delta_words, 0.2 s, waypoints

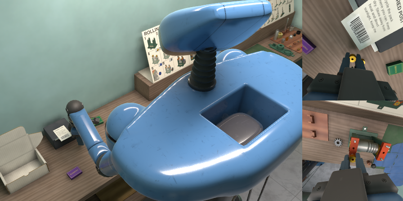R 336 1052 1463, 0 100 0, 51 0 86, 21. L -335 1176 1008, 0 100 0, 6 0 100, 19. Base. Camera 1224, 1 67 74, 100 -1 0

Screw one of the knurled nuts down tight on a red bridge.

R down 2 near 1 close 21 L right 0 tipaway 0 close 19 B500500500
